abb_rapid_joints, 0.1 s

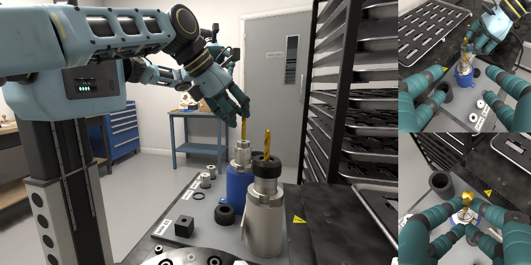R joints 81 35 -75 105 -112 68 -62, 546 -12 248, 45 40 -80, 67 -74 0, 3, tips 19 -7 131, 19 12 131, -19 6 130, -19 -5 130. L joints 51 69 -28 125 101 -63 82, 468 149 367, 44 -70 -56, -85 -53 0, 49, tips 19 32 131, 19 -33 131, -19 -33 131, -19 32 131. Torso joints 786. Base. Camera 626 -464 325, -35 91 -24, 94 35 -4
T_ROB_R: MoveAbsJ [80.5,34.6,-74.8,104.9,-112.4,68.1,-61.7], vmax, fine, tool0;
T_ROB_R: g_MoveTo 3.3;
T_ROB_R: Set_thumb [19.0,-7.4,130.8];
T_ROB_R: Set_index [18.6,12.0,131.0];
T_ROB_R: Set_middle [-18.6,5.5,129.8];
T_ROB_R: Set_ring [-18.6,-4.9,130.0];
T_ROB_L: MoveAbsJ [51.0,69.1,-27.9,124.9,101.1,-62.6,81.7], vmax, fine, tool0;
T_ROB_L: g_MoveTo 48.8;
T_ROB_L: Set_thumb [18.5,32.1,130.6];
T_ROB_L: Set_index [18.6,-32.8,131.0];
T_ROB_L: Set_middle [-18.6,-32.7,130.9];
T_ROB_L: Set_ring [-18.6,32.5,130.6];
Set_torso [786.2];
Set_base [0.0,0.0,0.0];

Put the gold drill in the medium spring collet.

T_ROB_R: MoveAbsJ [79.8,34.7,-75.3,104.9,-113.2,67.4,-61.6], vmax, fine, tool0;
T_ROB_R: g_MoveTo 0.0;
T_ROB_R: Set_thumb [18.9,7.4,123.2];
T_ROB_R: Set_index [18.6,-11.8,119.0];
T_ROB_R: Set_middle [-18.6,-13.5,118.5];
T_ROB_R: Set_ring [-18.6,14.3,118.6];
T_ROB_L: g_MoveTo 48.5;
T_ROB_L: Set_thumb [18.7,32.7,130.9];
T_ROB_L: Set_middle [-18.6,-33.1,131.2];
T_ROB_L: Set_ring [-18.6,32.5,130.7];
Set_base [-0.1,-0.1,0.0];
